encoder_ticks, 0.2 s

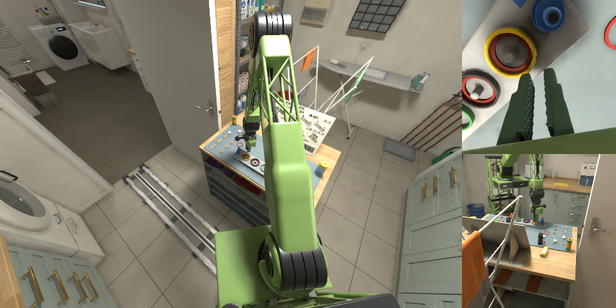R joints 3 53 120 -1 7 75, 737 -36 908, 0 0 -100, 98 22 0, 14. Torso joints 842. Base. Head -8 50. Camera 16 184 1759, 64 -9 -77, -14 -99 0
2082,2650,3417,2039,2128,2904,14,842,0,0,2048,1958,2616

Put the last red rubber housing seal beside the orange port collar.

2064,2672,3335,2045,2184,2917,14,842,0,0,2048,1959,2616
